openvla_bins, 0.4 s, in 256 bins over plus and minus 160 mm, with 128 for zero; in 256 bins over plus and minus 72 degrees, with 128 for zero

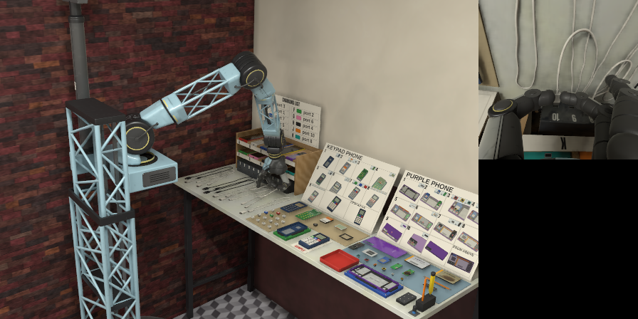R 182 138 2639, 8 86 51, -72 -30 62, 7, tips 0 -18 159, 30 95 176, 0 13 161, -30 103 173. Camera 1063, 1 -94 -34

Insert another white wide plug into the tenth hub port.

128 130 130 128 128 128 0 128 128 128 128 128 128 128 128 128 128 128 128
